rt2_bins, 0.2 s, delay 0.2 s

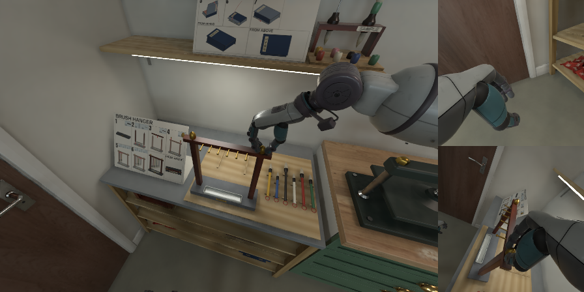R 508 -158 1158, 0 0 -100, 48 88 0, 11, tips 21 42 153, 30 73 154, 6 73 153. L 214 324 365, 25 1 -97, -25 -97 -7, 40, tips 21 -27 153, 30 -88 154, 6 -88 155. Base. Camera 129 -2 1537, 72 -2 -70, -3 -100 0

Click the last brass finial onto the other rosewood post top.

0 128 127 128 128 128 128 255 129 129 127 128 127 128 128 128 127 128 128 128 128 128 128 169 128 128 128 128 128 128 128 128 128 128 128 128
